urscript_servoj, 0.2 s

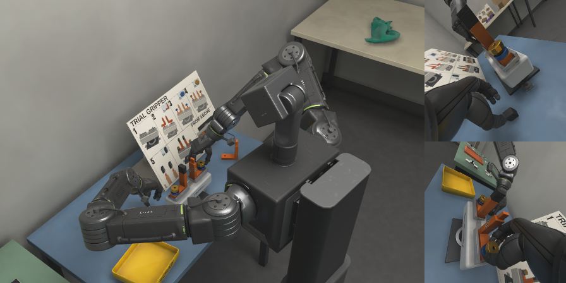R joints 118 37 -135 122 71 -21 35, 437 -59 906, 0 0 -100, 49 87 0, 19, tips 15 24 104, 20 55 105, 6 56 105, -8 34 49, -18 33 44. L joints 83 51 -106 101 108 -39 -45, 480 138 826, 0 0 -100, -17 99 -1, 28, tips 12 -19 104, 20 -60 105, 6 -59 105, -8 -34 55, -18 -33 49. Torso joints 685. Base. Camera -456 753 2035, 55 -53 -65, -70 -71 -1
servoj([2.0516, 0.6411, -2.3630, 2.1362, 1.2352, -0.3611, 0.6042]) # right
rq_move(195) # right
set_thumb([0.015, 0.024, 0.104]) # right
set_index([0.020, 0.055, 0.105]) # right
set_middle([0.006, 0.056, 0.105]) # right
set_ring([-0.008, 0.034, 0.049]) # right
set_little([-0.018, 0.033, 0.044]) # right
servoj([1.4423, 0.8907, -1.8503, 1.7557, 1.8814, -0.6776, -0.7821]) # left
rq_move(166) # left
set_thumb([0.012, -0.019, 0.104]) # left
set_index([0.020, -0.060, 0.105]) # left
set_middle([0.006, -0.059, 0.105]) # left
set_ring([-0.008, -0.034, 0.055]) # left
set_little([-0.018, -0.033, 0.049]) # left
set_torso([0.685])
set_base([0.000, 0.000, 0.0000])

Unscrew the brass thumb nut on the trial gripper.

servoj([2.0319, 0.6531, -2.3383, 2.1416, 1.1948, -0.3960, 0.6419]) # right
rq_move(239) # right
set_thumb([0.014, 0.028, 0.103]) # right
set_index([0.019, 0.053, 0.104]) # right
set_middle([0.006, 0.054, 0.104]) # right
set_ring([-0.008, 0.034, 0.050]) # right
set_little([-0.018, 0.033, 0.045]) # right
servoj([1.4390, 0.8881, -1.8509, 1.7520, 1.8813, -0.6756, -0.7840]) # left
set_thumb([0.013, -0.019, 0.104]) # left
set_middle([0.006, -0.060, 0.105]) # left
set_ring([-0.008, -0.034, 0.056]) # left
set_torso([0.686])
set_base([0.000, 0.000, 0.0005])
